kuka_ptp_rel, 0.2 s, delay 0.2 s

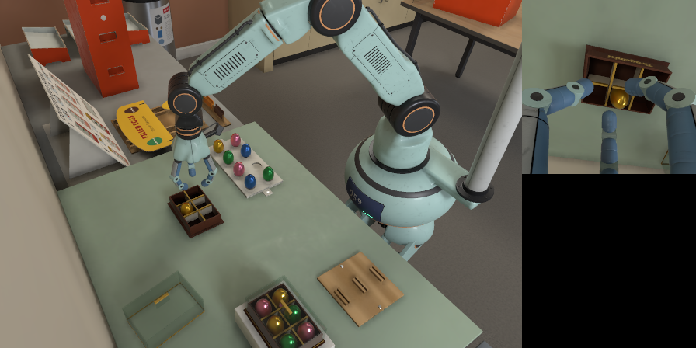R joints 22 28 91 5 51 -97, 481 -200 94, 1 0 -100, 31 95 0, 40, tips 0 -28 147, 24 14 146, -24 14 147. Torso joints 214. Base. Camera 759 506 800, -42 -61 -68, -84 55 3

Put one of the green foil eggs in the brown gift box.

PTP_REL {A1 3.09, A2 -1.94, A3 3.82, A4 0.40, A5 -1.68, A6 5.11}
GRIP(41.0)
